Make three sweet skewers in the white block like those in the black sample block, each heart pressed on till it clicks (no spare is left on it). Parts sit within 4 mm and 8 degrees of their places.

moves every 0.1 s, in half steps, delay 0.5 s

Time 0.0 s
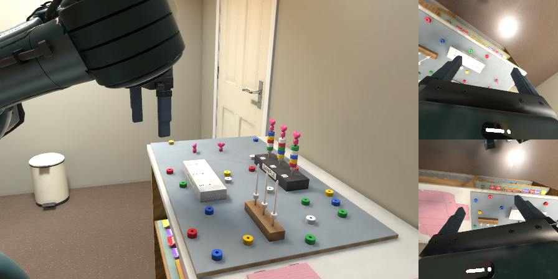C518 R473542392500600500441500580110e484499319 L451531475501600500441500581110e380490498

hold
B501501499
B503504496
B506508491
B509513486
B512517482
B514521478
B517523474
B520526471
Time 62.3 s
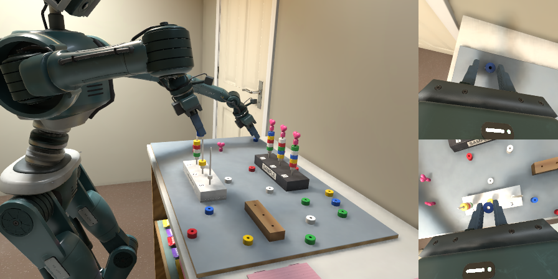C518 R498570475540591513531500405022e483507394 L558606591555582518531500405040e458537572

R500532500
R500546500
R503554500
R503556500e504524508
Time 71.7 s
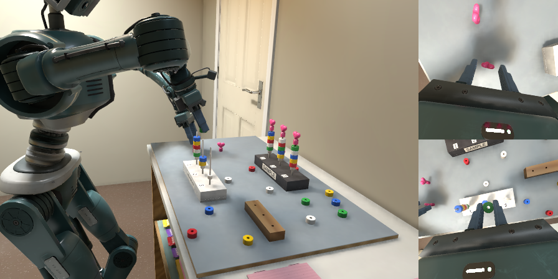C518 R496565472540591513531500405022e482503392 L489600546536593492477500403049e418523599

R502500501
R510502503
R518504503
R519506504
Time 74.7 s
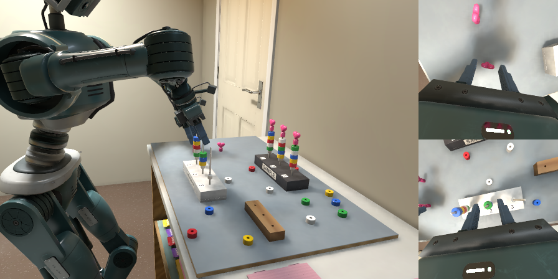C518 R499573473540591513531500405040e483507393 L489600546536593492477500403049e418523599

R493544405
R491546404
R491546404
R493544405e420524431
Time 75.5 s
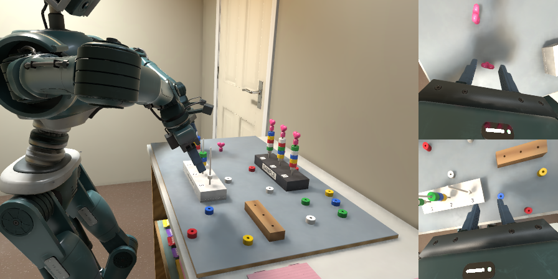C518 R497585433540591514531500405040e460516352 L489600546536593492477500403049e418523599

R497558458
R499544482
R499524494
R500508500
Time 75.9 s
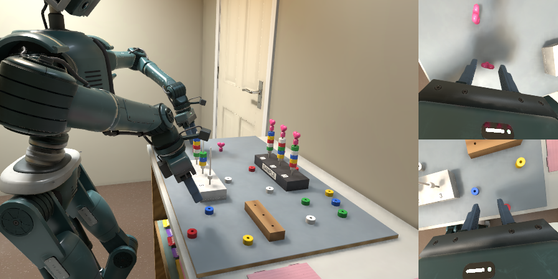C518 R496595412540590514531501405040e442521340 L489600546537593492477500403049e418523599

hold
hold
R502506501
R502512504
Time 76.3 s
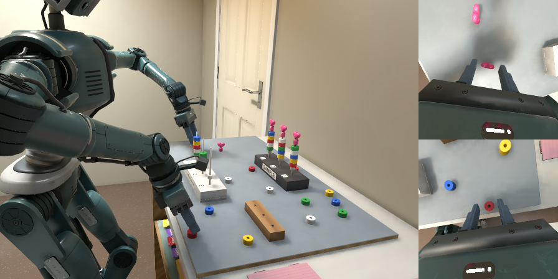C518 R495606405540591514531500405040e439524338 L489600546536593492477500403049e418523599

R500516503
R502514501
R500508500
hold
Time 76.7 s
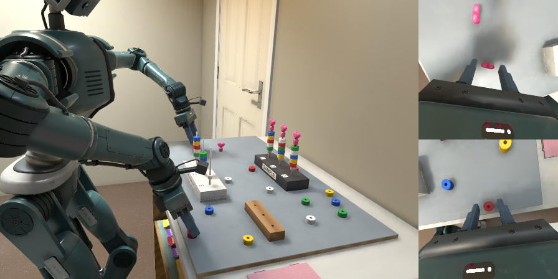C518 R495607405540591513531500405040e439524339 L489600546536593492477500403049e418523599

hold
R500500500500498500480
hold
hold
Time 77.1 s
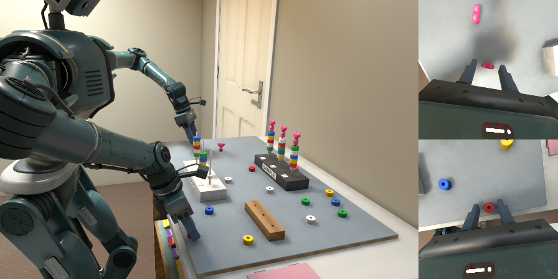C518 R495610405540591513531500405040e441525339 L489600546536593492477500403049e418523599

hold
hold
hold
R500480503500502500497
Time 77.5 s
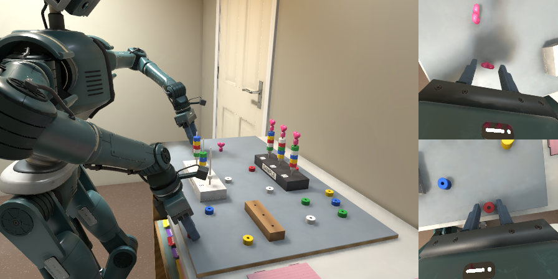C518 R495610405540591514532500405026e441525339 L489600546536593492477500403049e418523599

R502460511500502500497
R504442535500500500497
R509432559500500500497
R511432576
R509436582e572470544
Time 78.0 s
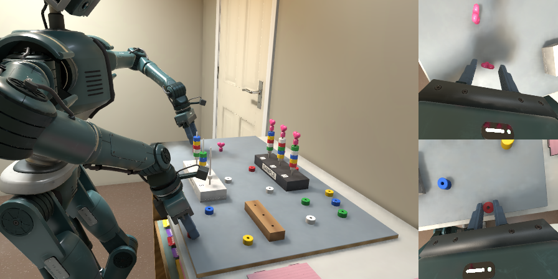C518 R495608405540591514531500405022e440525339 L489600546536593492477500403049e418523599

R510438584
R510440587
R510442587
R511442586
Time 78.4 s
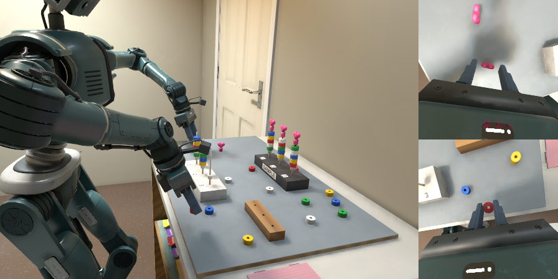C518 R497594417540590513531500405022e448521343 L489600546536593492477500403049e418523599

R513442584e555458573
R511446580
R506460562
R505478541
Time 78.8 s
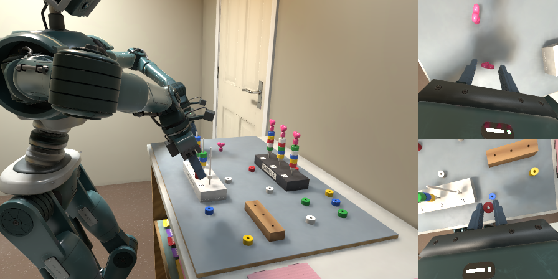C518 R498581436540591513531500405022e464514356 L489600546536593492477500403049e418523599

R503492520
hold
hold
hold
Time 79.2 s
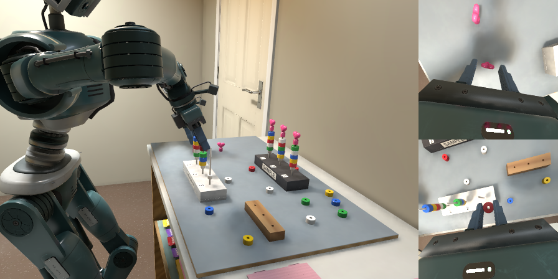C518 R500570453540591513531500405022e474507371 L489600546536593492477500403049e418523599

hold
hold
R501502498
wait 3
R510502503
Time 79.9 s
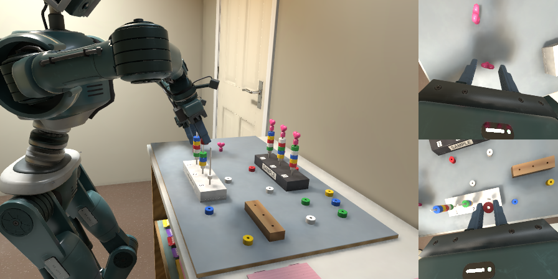C518 R500569455540591513531500405022e475506373 L489600546536593492477500403049e418523599

R520504507
R520506507
R515506506
R508508503
R502510501
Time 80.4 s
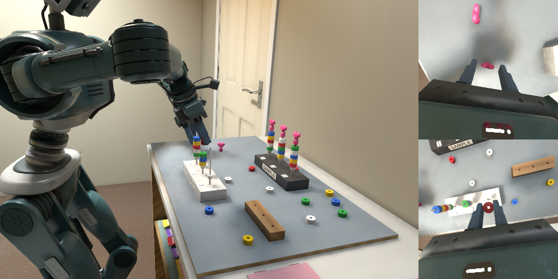C518 R501569455540591513531500405022e476507374 L489600546536593492477500403049e418523599

R500514500
R500522500
R498536499
R498548499
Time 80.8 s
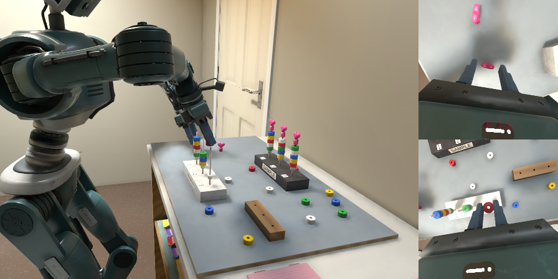C518 R505570456540591513531500405022e477508375 L489600546536593492477500403049e418523599

R498560499e506526505
R498566499e507528508 L500502500
R496560499 L501512498500502500500e506498499
R497546498 L501524498500504500500e508498499
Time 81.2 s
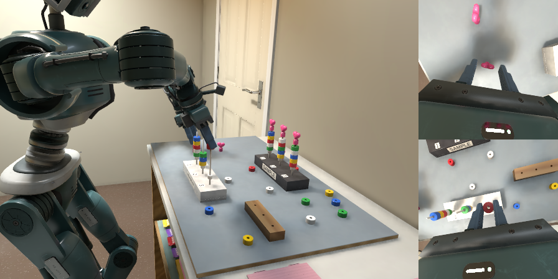C518 R505574456540591513531500405022e477511375 L489600546536593492477500403049e418523599

R498530499 L503526500e508502499
R498516499 L500524500500502500500e510504497
R498506499 L498514499
L500504500
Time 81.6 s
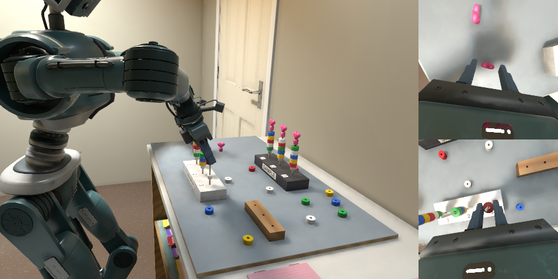C518 R504588456540591513531500405022e479517377 L489600546537593492477500403049e419523599

hold
R500500500500500500518 L500500500500500500474
hold
hold
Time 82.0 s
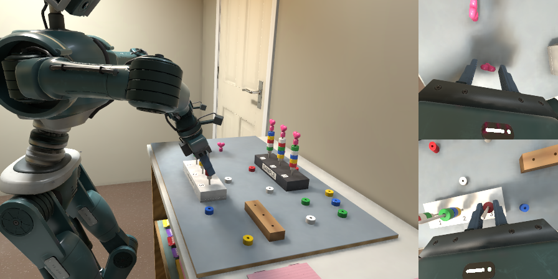C518 R504594456540590514531500405022e479520377 L490606546536593491475500403049e421524598

hold
hold
hold
hold
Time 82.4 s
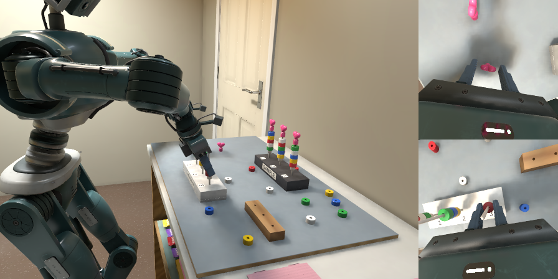C518 R504594456540590514531500405029e479520377 L490606546536593491475500403042e421524598

L500500500500500500490
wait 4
R500480500 L501480496
R500458500 L501458488500498500500
R501430496 L500440463500490500500
R503408492 L500430436500482500500
R506402485 L501430418500474500500
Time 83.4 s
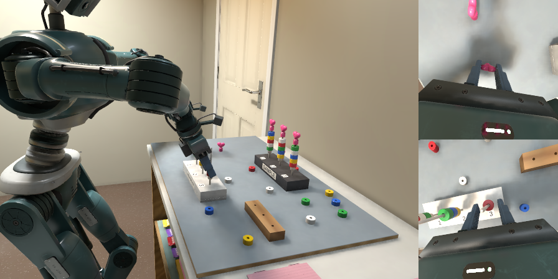C518 R504594456540590514531500405040e479520377 L490606546536593491475500403030e421524598

R511414476e476452472 L501438411500470500500e587474460
R518456459 L502442410500470500500e595466449
R524502443 L501442411500468500500
R528536431 L499442410500466500500
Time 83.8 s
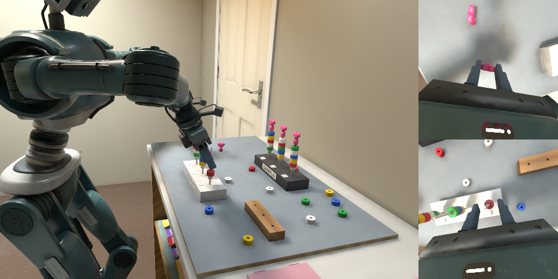C518 R504582455541590514531500405040e477512374 L490596540537593493480500402030e424521597

R533554422 L499442410500468500500
R532560419 L499442410500472500500e576460407
R531562418 L500446413500476500500e562456409
R531560418 L500462433500482500500e544472428
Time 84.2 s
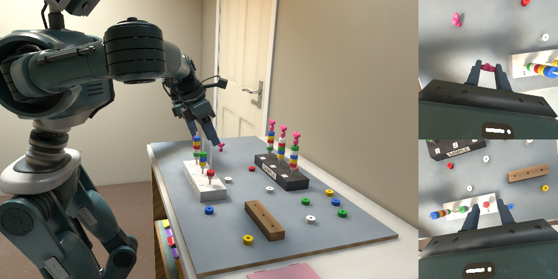C518 R507568448540590514531500405040e471507366 L490582521538593501502500400030e444515586

R532558419 L499480457500490500500
R531558421 L500492480
R531560421
R531562421
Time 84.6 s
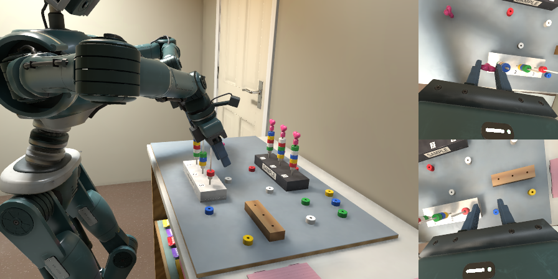C518 R515580432540591514531501405040e463515355 L490569501537593510525500403030e461506567

R529560427e489516492
R520550450e498508499
R510538473498500499500
R503522490
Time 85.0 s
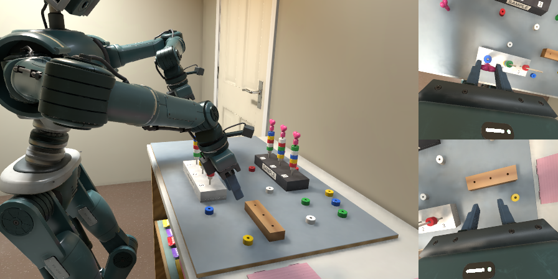C518 R522593414540590514531501405040e456521348 L490565493536593512531500405030e465505560

hold
hold
hold
hold
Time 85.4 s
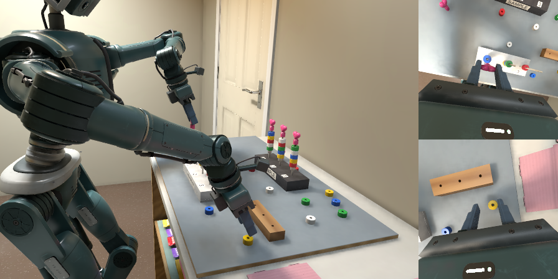C518 R528605400540590514531501405040e455524347 L490565493536593512531500405030e465505560

hold
R502498501
hold
R502498501
hold
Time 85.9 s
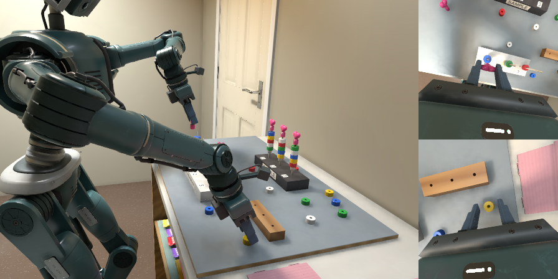C518 R528607400541590513531500405040e455524347 L490565493536593512531500405030e465505561

hold
L509502504
L518504506
L518508506
L514510505
L508510503
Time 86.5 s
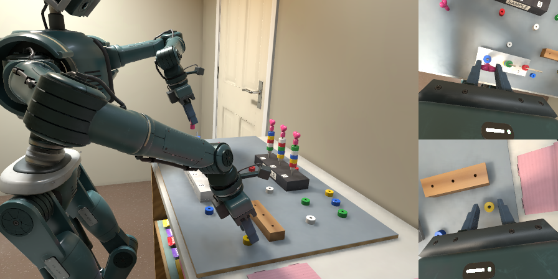C518 R528606400541590513531500405040e455524348 L490565493536593512531500405030e465505561

L503510502
L500512500
L500512500
L500512500
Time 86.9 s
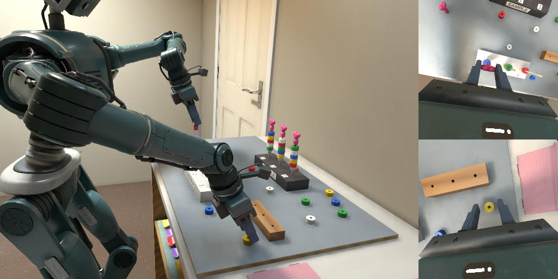C518 R528606400541590513531500405040e455524348 L493566494536593512531500405030e465506561

L500510500
L498506499
hold
hold
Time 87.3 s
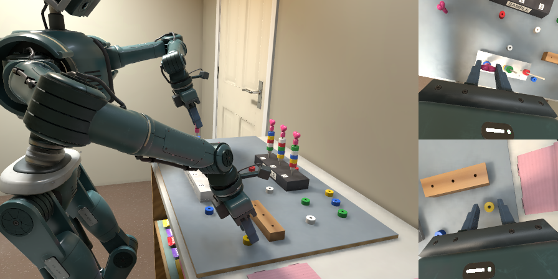C518 R528606400541590513531500405040e455524348 L494569494536593512531500405030e465507561

hold
L500510500
L500518500
L499526502
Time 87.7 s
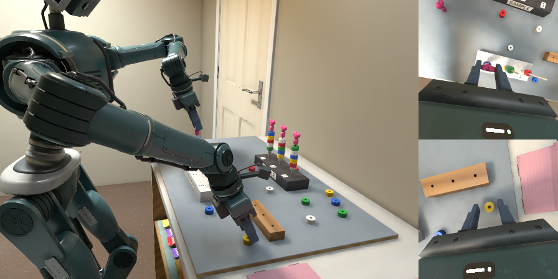C518 R528606400541590513531500405040e455524348 L494570494536593512531500405030e465508561

L500532503
R502502501 L498536503
L498538503
hold
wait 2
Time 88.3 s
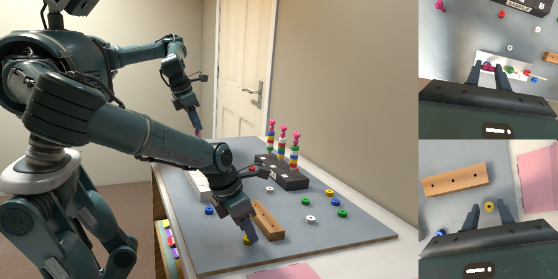C518 R528606400541590513531500405040e455524348 L494570494538592512531499405030e466509561

L498522506499500504500
L498512506499500502500
L501506506497500500500
L502502504500500500519
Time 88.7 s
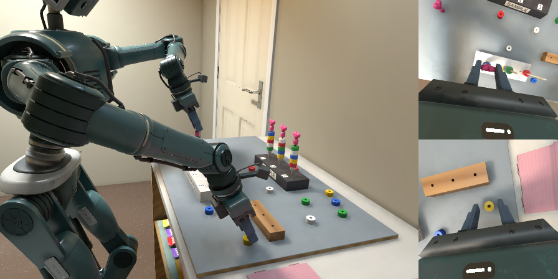C518 R528606400541590513531500405040e455524348 L494571493539591511531498405030e466509561

L502502501500500500500
hold
hold
hold
hold
